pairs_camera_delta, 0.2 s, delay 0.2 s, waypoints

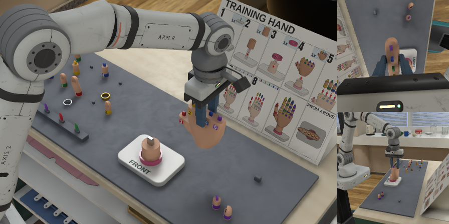R 86 10 1205, 0 73 68, -64 53 -56, 31. Camera 1906, 0 -73 -68

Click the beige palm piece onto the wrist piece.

position x=-97 y=-15 z=+17 rotation rx=+0.1 ry=-0.4 rz=+0.4 grip=-30
